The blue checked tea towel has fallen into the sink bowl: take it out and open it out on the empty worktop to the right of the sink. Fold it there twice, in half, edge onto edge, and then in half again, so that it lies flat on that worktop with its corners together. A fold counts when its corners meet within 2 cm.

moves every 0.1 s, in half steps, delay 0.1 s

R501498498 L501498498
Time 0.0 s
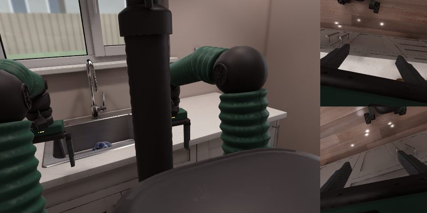C517 R505593416500600500406500466110e536511345 L409590391500600500406500465110e440513320

B504499502
B516497506
B531495511
B543492516
B552491519
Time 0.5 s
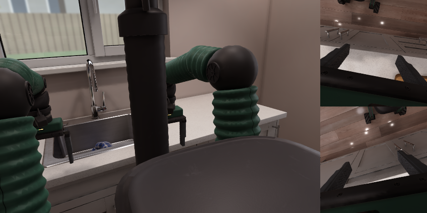C517 R499592428500600500407500463110e532511359 L404590399500600500407500463110e437513330

B556490520
B555491520
B549492518
B539493514
B525495510
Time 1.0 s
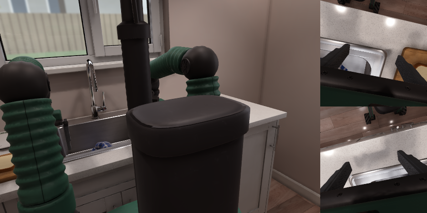C517 R485593456500600499410500456110e523511388 L392590421500600499410500456110e430513353

B510498504
hold
L501494491
hold
hold
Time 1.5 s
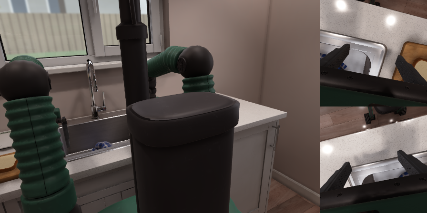C517 R484592457500600500410500456110e522511390 L391589422500600500410500456110e430513354

hold
hold
hold
R467488527508500505500
R432482557516500508500
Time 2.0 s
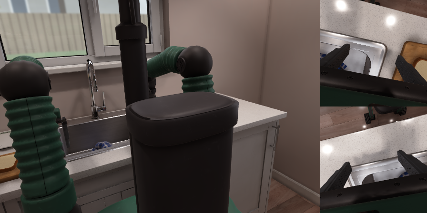C517 R482592460499600502410500456110e522512392 L391590422500600500410500456110e430513355

R416480568520500510500
R415480569520498510491
R422486572517498511500
R431498577515498509475
R439512582511496509500
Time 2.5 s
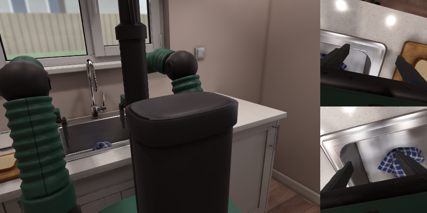C517 R461589478491598516411499455087e512516403 L391590422500600500410500456110e430513355

R445522588506494509472
R451528590504492509500
R454532589504492509476
R457540584504494509500
R462550576503494507500
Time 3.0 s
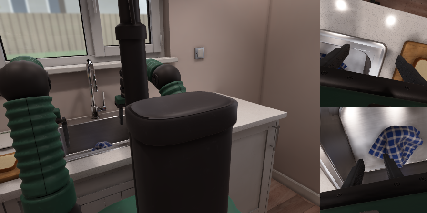C517 R448597501483597518414495450042e502528423 L391590422500600500410500456110e430513354

R470564564
R477580552502498504500
R484590542
R487594537
R487596537
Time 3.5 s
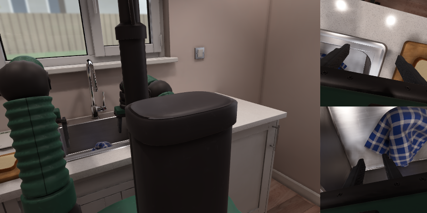C517 R442618514481596518415493448042e496544436 L391590422500600500410500456110e430513354

R486592534
R492560521
R499522506
hold
hold
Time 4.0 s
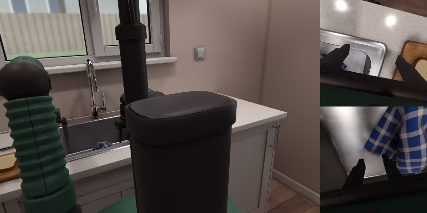C517 R440631519481596519415493448042e493552440 L391590422500600500410500456110e430513354

hold
hold
hold
R502494497
hold
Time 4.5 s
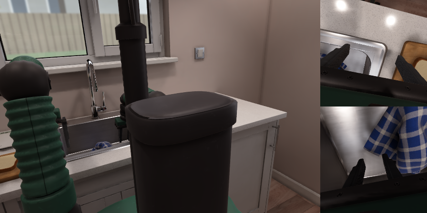C517 R440631519481596519415493448042e493552440 L391590422500600500410500456110e430513354

hold
hold
R504518498
R507540497
R507550497
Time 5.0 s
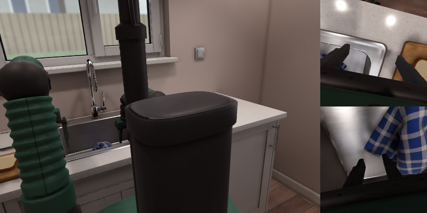C517 R440635519481596519415493448042e493553441 L391590422500600500410500456110e430513354

R504542498
R502524497
R502506497
hold
hold
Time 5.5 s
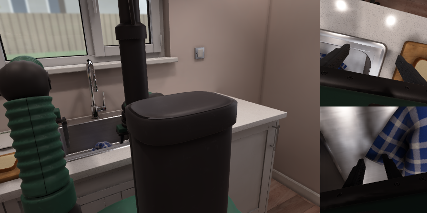C517 R441641519481596519415493448042e493554441 L391590422500600500410500456110e430513354

hold
R501500498
R501504498
R501508498
R501508498
R501508498
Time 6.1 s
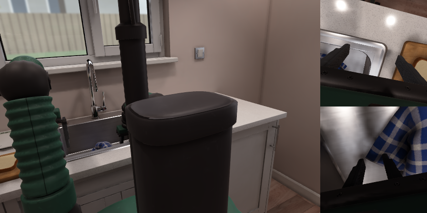C517 R441643519481596519415493448042e493555442 L391590422500600500410500456110e430513354

R501508498
R501510498
R501510498
R501510498
R501496498
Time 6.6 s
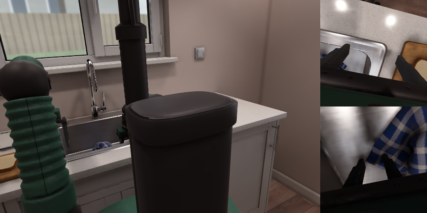C517 R441645519481596519415493448042e493556442 L391590422500600500410500456110e430513354

hold
hold
R501498498
hold
hold
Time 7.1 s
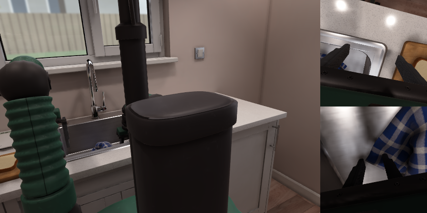C517 R440645519481596519415493448042e493556442 L391590422500600500410500456110e430513354

R501500498500500500460
R501502498500500500460
R501502498500500500462
R503504499
hold
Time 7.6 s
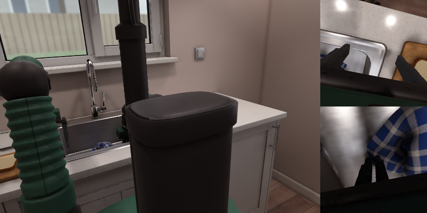C517 R440645519480596519415493448003e493556442 L391590422500600500410500456110e430513354

hold
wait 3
R501458498
R502412497
R503386492501496498500
R507388485502492497500
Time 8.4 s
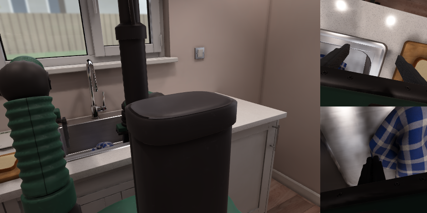C517 R440634519481596519415493448003e494550439 L391590423500600500410500456110e430513354

R513396480506486494500
R518404471510478492500
R522408464512470491500
R527410460514468490500
R530414460515466488500
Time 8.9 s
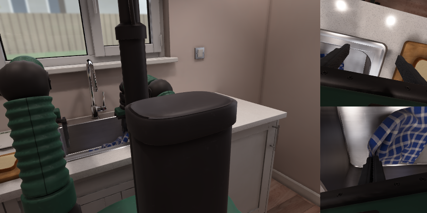C517 R444609512482595524426503433003e500534429 L391590422500600500410500456110e430513355

R530416460515466488500
R528414459515466488500
R528414459515466488500
R527418456515466488500 L500494500502500501500
R526422455513466487500 L499492502505500503500
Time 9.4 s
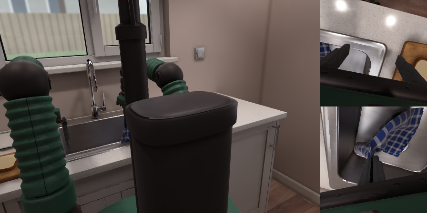C517 R451587502483593532451520415003e508521414 L391590422500600500410500456110e430513354

R522424453513466487500 L499490506507500504500
R522428450512466489500 L499490506510500504500
R521432447512466489500 L497488508510500504500
R522432445512464489500 L497486508508500505500
R521432447513464487500 L496484510510500506500
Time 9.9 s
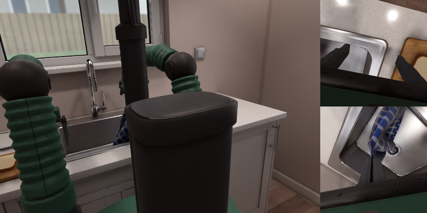C517 R457569489482591538482535408003e517514399 L390588424497600506410500456110e431512352

R521432447512466489500 L496486510511500505500
R519432446512466489500 L496486510511500505500
R519436451512468489500 L496488507508500505500
R513458468507480493500 L498490503505500503500
R506484487502492497500
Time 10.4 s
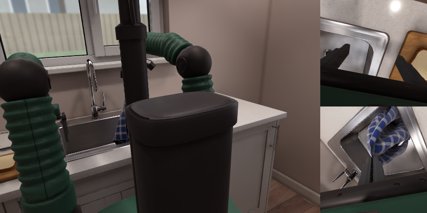C517 R462552476479588542513545412003e523511387 L389585427492599515410500456110e433512349

hold
hold
hold
hold
hold
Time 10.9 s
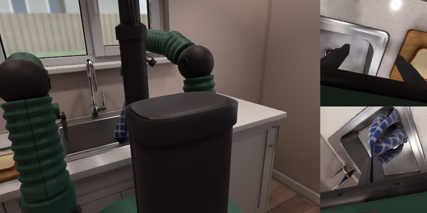C517 R462552476479588542515545412003e523511388 L389585427492599515410500456110e433512349

L504496498
L504494498
hold
hold
hold
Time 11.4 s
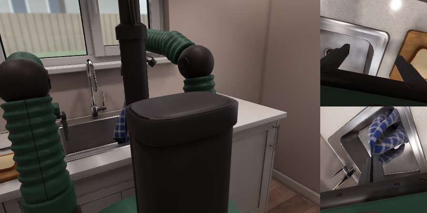C517 R462552476479588542515545412003e523511388 L389584427492599515410500456110e433512349

hold
hold
hold
hold
hold
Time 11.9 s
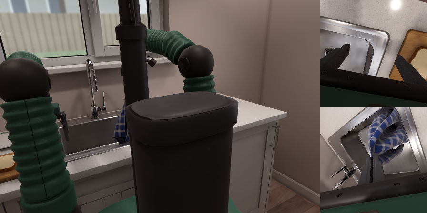C517 R462552476479588542515545412003e523511388 L389584427492599515410500456110e433512349

hold
hold
hold
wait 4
R501494498
R501490498e499494502 L502492497e501494498
